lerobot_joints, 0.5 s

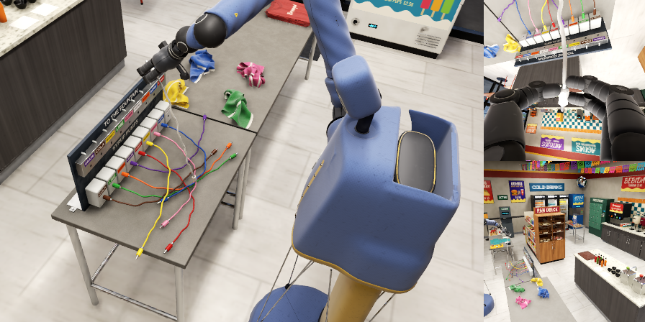R joints 151 14 -120 110 -75 14 108, 758 -58 668, 60 -25 -76, 38 92 0, 8, tips 0 -17 158, 15 11 160, -15 16 161. Torso joints 762. Base. Camera 150 1082 1547, 16 -69 -71, -95 -30 8
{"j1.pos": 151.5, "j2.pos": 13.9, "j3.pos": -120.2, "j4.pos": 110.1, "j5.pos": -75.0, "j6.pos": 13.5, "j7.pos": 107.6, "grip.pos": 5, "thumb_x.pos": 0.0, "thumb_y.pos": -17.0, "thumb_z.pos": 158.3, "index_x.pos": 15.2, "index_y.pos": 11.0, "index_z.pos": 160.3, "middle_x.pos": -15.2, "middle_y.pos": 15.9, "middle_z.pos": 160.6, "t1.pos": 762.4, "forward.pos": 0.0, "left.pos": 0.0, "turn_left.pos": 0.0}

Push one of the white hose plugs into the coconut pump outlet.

{"j1.pos": 150.3, "j2.pos": 14.0, "j3.pos": -120.2, "j4.pos": 111.3, "j5.pos": -74.7, "j6.pos": 12.1, "j7.pos": 109.0, "grip.pos": 0, "thumb_x.pos": 0.0, "thumb_y.pos": 1.7, "thumb_z.pos": 146.6, "index_x.pos": 15.2, "index_y.pos": -4.8, "index_z.pos": 151.3, "middle_x.pos": -15.2, "middle_y.pos": -0.9, "middle_z.pos": 151.6, "t1.pos": 762.3, "forward.pos": 0.0, "left.pos": 0.0, "turn_left.pos": 0.0}
